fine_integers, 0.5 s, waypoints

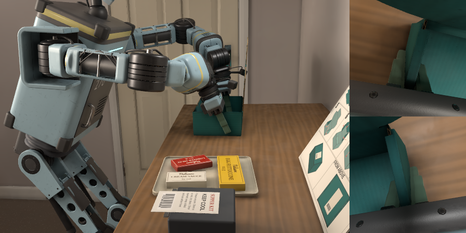R 556 -96 25, 41 -1 -91, -3 -100 0, 9. L 560 144 30, 19 0 -98, -3 -100 0, 9. Base. Camera 584 -1270 390, -17 95 -26, 99 16 -5
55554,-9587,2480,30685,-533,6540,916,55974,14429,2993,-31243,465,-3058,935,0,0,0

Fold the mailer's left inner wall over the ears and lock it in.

55675,-9903,1469,30589,-517,7106,0,55745,14377,1883,-30582,442,-7131,770,-7,-22,-1
